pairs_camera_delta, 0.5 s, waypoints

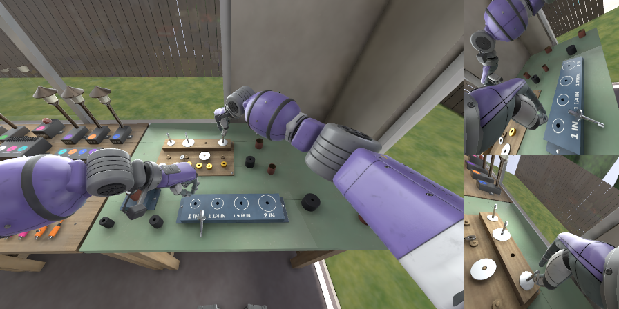R -43 -102 666, -3 63 77, -50 -68 54, 8, tips 15 30 124, 15 63 125, 6 44 74, -10 40 66. L -126 114 469, 4 64 76, -77 51 -39, 0, tips 15 -41 123, 17 -54 124, 6 -44 65, -10 -42 58. Base. Head 0 48. Camera 529, 0 -67 -74

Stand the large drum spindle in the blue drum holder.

R: position x=+0 y=+12 z=+13 grip=-2 thumb thumb_x=+0 thumb_y=+3 thumb_z=+0 index index_x=+0 index_y=+0 index_z=+1 middle middle_x=+0 middle_y=+0 middle_z=+0 ring ring_x=+0 ring_y=+0 ring_z=+0 | L: position x=+0 y=+0 z=+0 thumb thumb_x=+0 thumb_y=-3 thumb_z=+0 index index_x=+0 index_y=+2 index_z=+0 middle middle_x=+0 middle_y=+1 middle_z=+10 ring ring_x=+0 ring_y=+2 ring_z=+8 | base forward=+0 left=+0 turn_left=+0.0
